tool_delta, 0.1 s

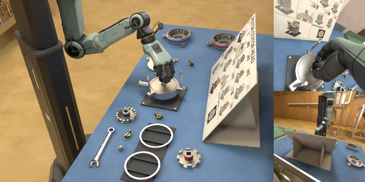R 24 992 1350, -1 100 0, 55 1 -83, 32, tips 19 30 149, 31 79 150, 8 81 150, -14 52 67. Base. Camera 1110, -6 62 78, 100 9 0

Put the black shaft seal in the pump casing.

R500500517500500500485t501511498i499496499m500494498r500500500 B500500500
